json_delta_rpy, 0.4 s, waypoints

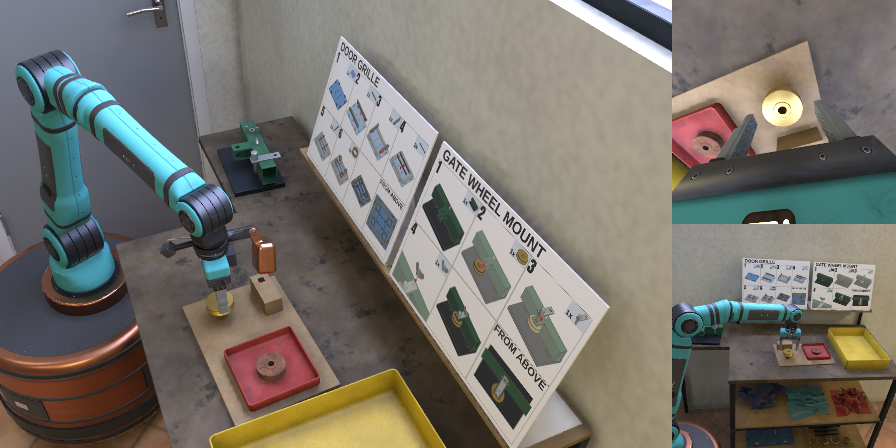R 345 -655 80, 0 0 -100, 7 100 0, 81. Base. Camera 176 -1670 1123, 30 70 -65, 92 -39 0

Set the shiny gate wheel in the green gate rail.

{"arm": {"position": {"x": -1.7, "y": -2.7, "z": -29.0}}}
